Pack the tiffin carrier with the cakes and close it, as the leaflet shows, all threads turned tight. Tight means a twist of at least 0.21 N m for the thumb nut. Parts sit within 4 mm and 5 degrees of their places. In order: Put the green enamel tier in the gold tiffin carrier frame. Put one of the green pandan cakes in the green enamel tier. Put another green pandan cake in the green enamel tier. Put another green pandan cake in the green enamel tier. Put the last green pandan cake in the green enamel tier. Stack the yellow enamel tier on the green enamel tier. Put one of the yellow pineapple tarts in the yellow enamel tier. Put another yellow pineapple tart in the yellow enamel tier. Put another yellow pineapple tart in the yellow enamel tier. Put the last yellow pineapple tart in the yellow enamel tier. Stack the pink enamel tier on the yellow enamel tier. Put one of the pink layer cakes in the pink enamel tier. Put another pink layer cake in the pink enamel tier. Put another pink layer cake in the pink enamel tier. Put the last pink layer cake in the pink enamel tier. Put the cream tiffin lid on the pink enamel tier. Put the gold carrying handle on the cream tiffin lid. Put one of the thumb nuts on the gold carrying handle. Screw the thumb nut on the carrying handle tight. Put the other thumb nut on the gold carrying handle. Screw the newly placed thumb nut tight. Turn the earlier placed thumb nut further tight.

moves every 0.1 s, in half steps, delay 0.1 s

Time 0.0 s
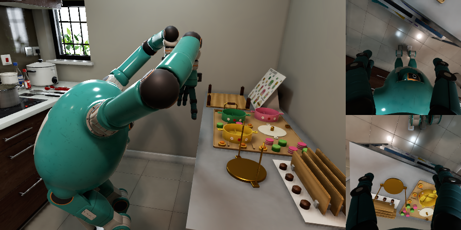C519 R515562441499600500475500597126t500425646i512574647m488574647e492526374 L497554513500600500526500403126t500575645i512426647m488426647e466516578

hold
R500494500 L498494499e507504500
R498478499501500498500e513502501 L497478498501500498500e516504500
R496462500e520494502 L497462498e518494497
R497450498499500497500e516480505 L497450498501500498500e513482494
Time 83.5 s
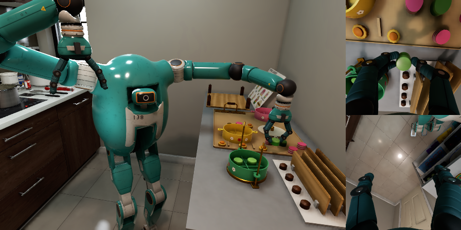C519 R428537414500600501584500555126t500425646i512574647m488574647e361510417 L616602464501600500599499490027t500525645i512484646m488478646e585540531

L447484437499462502500t500493498i500505498
L447486437500460500500i500506498m500506498
L447488437500460500500t500492498
L448492438500462500500
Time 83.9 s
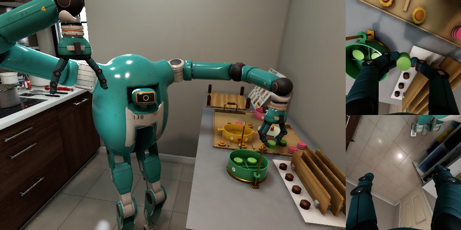C519 R428536414500600501584500555126t500425646i512574647m488574647e361510417 L604598450500600500598500519025t500524645i512485646m488479647e582539521

L448496436500462500500
L447498437500462500500
L447502440500462500500m500506499
L459510452500468500500
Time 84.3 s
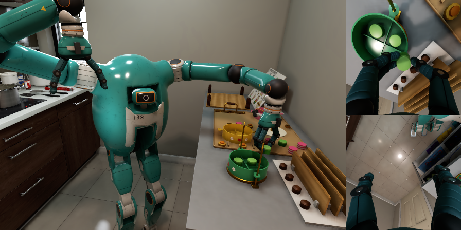C519 R428536414500600501584500555126t500425646i512574647m488574647e361510417 L592597436500600500588500547024t500523645i512485646m488479646e578540509

L472516465500474500500t500492498i500507499
L485512482497484501500i500507498m500507498
hold
L502500501500500500500
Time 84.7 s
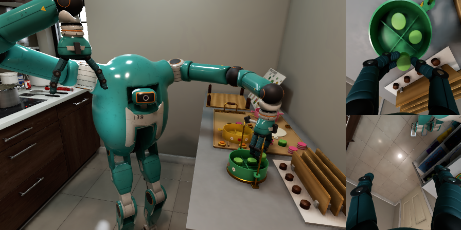C519 R428537414500600501584500555126t500425646i512574647m488574647e361510417 L585600428500600500577500563023t500523645i512485646m488480647e574541501

hold
hold
L496518500
L492538502
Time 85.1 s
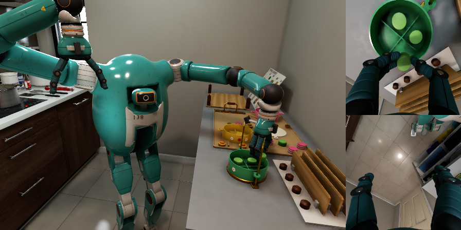C519 R428536414500600501584500555126t500425646i512574647m488574647e361510417 L585600428500600500577500563023t500523645i512486646m488480646e574541501

L493548503
L497546501
L498540499
L500528500
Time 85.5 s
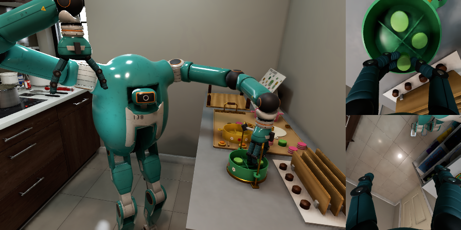C519 R428536414500600501584500555126t500425646i512574647m488574647e361510417 L584609428500600500577500563023t500523645i512486646m488480646e574546502

L500518500
L500512500
L500506500
hold
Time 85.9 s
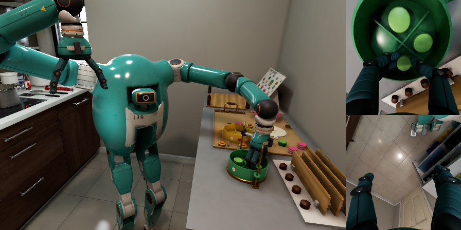C519 R428536414500600501584500555126t500425646i512574647m488574647e361510417 L584614428500600500577500563023t500523645i512486646m488480646e574548501

hold
Lt500494498i500505499m500504499
Lt500498500i500502500m500501500
Lt500501500i500499500m500499500
Lt500502500i500498500m500498500
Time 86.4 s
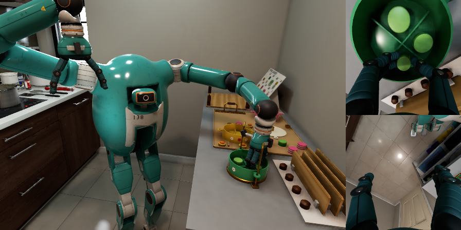C519 R428536414500600501584500555126t500425646i512574647m488574647e361510417 L584614428500600500577500563024t500523645i512485647m488480647e574548501

Lt500503500i500497500m500497500
Lt500504500i500496500m500496500
Lt500504500i500489500m500496500
Lt500502500i500491500
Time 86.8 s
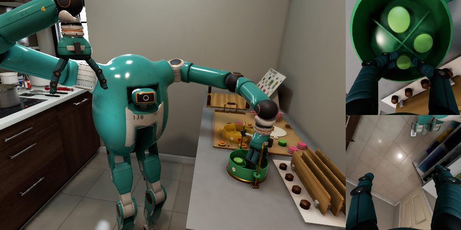C519 R428536414500600501584500555126t500425646i512574647m488574647e361510417 L584614428500600500577500563030t500527646i512483647m488477647e574548501

Lt500499500
hold
hold
hold
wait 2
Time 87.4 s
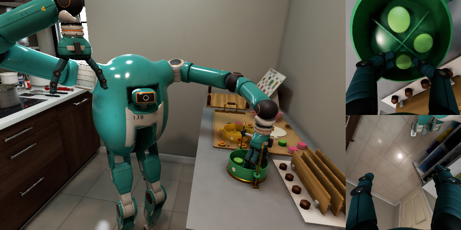C519 R428536414500600501584500555126t500425646i512574647m488574647e361510417 L584614428500600500577500563037t500527646i512474647m488474647e574548501

L500474500t500504500i500496500m500496500
L502446501
L506420506
L512414514500496500500
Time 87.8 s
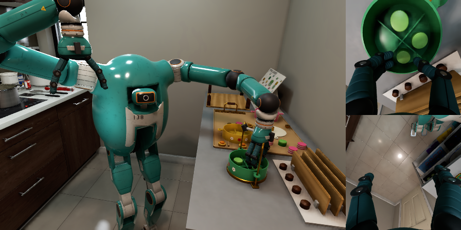C519 R428536414500600501584500555126t500425646i512574647m488574647e361510417 L584606428500600500577500563043t500531646i512471647m488471647e575545502

L532430536500492500500
L553460560502490501500
L563494573502488501500
L567514575500488500500
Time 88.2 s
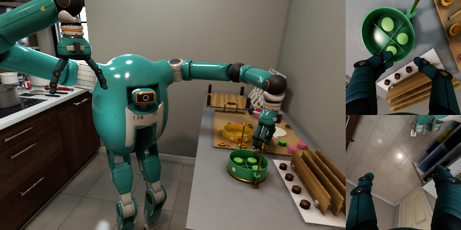C519 R428537414500600501584499555126t500425646i512574647m488574647e361510417 L593593438500600500573500568044t500531646i512470647m488470647e578538509

L568522576500488500500e521498566
L567522575500488500500
L565522574500490500500
L568522576500488500500
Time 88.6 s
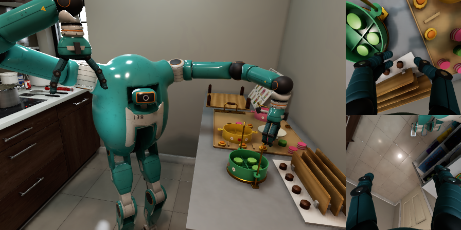C519 R428536414500600501584499555126t500425646i512574647m488574647e361510417 L608598454500600500567500574044t500531646i512470647m488470647e583538523

L568522576500488500500
L567522575500488500500
L567522575500488500500
L567522575500488500500
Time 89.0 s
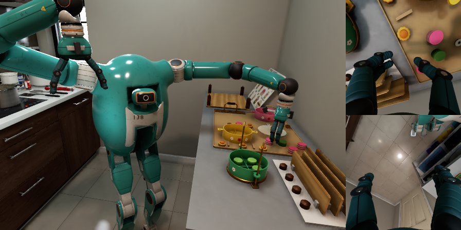C519 R428536414500600501584500555126t500425646i512574647m488574647e361510417 L623603471500600500560500580044t500531646i512470647m488470647e585539534

L567522575500490500500
L564520572501490498500
L551516559501490498500
L537512543
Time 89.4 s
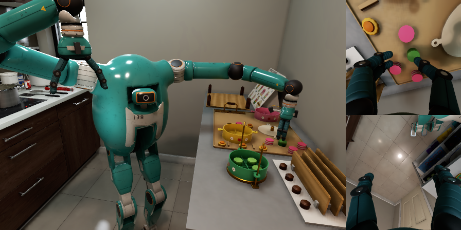C519 R428536414500600501584500555126t500425646i512574647m488574647e361510417 L637607487500600500553500585044t500531646i512470647m488470647e585541540

L520506521500498500500
L506502506500498500500
L500500500
hold
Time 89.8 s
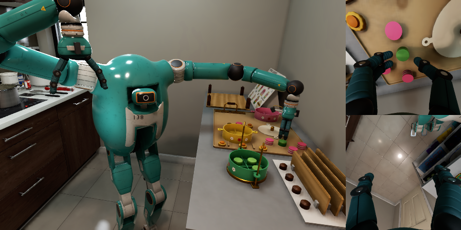C519 R428536414500600501584500555126t500425646i512574647m488574647e361510417 L640608491500600500551500586044t500531646i512470647m488470647e585542541

L500502500
L499520502
L497538501
L497542501
L498536499
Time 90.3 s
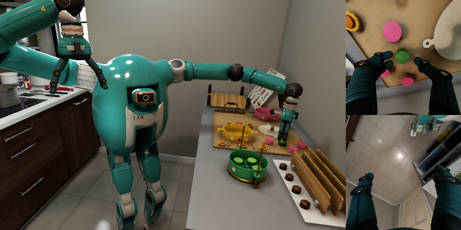C519 R428536414500600501584500555126t500425646i512574647m488574647e361510417 L640613492500600500551500586044t500531646i512470647m488470647e585544541

L500524500
L500508500
hold
hold
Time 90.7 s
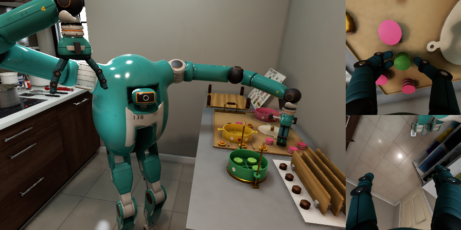C519 R428536414500600501584500555126t500425646i512574647m488574647e361510417 L640618492500600500551500586044t500531646i512470647m488470647e585546540

Lt500495500i500505500m500505500
Lm500506500
Lt500495500i500505500
Lt500495500i500505500m500506500
Lt500498500i500505500m500502500
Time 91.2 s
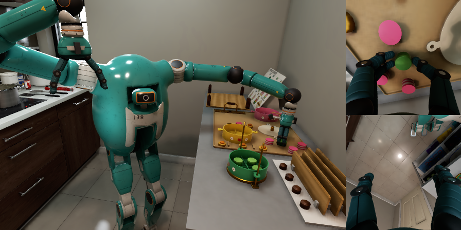C519 R428536414500600501584500555126t500425646i512574647m488574647e361510417 L640618492500600500551500586036t500527646i512474647m488474647e585546540

Lt500500499i500505500m500501500
Li500505500
Li500505500
Li500505500
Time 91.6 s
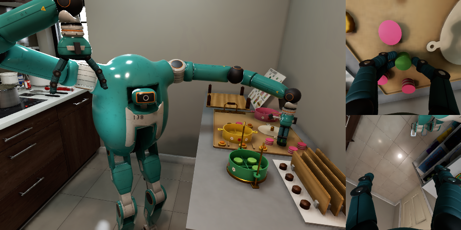C519 R428536414500600501584500555126t500425646i512574647m488574647e361510417 L640618492500600500551500586032t500527645i512480647m488475647e585546541

Lt500501500i500506499
Lt500497500i500502499m500504499
Lt500495500m500505499
L500496500500502500500t500496499i500501499
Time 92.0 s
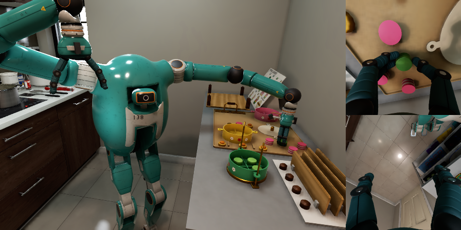C519 R428536414500600501584500555126t500425646i512574647m488574647e361510417 L640618492500600500551500586030t500527645i512484647m488476647e585546541

L499476497500506500500t500496499i500503499m500505499
L495456492500514500500t500496499
L485454475500524500500t500495499i500504499m500505498
L474462458500532500500t500494499i500504499m500506498
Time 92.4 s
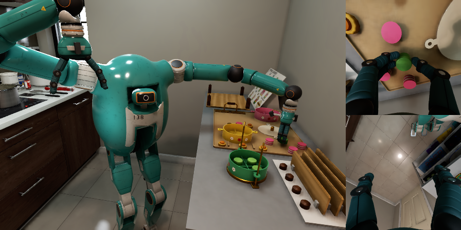C519 R429536414500600501584500555126t500425646i512574647m488574647e361510417 L640613491500600500556500583028t500526645i512484646m488477647e585544541

L468472445500536500500
L465480442500536500500m500506499
L464482441500536500500t500494498
L464482441500536500500
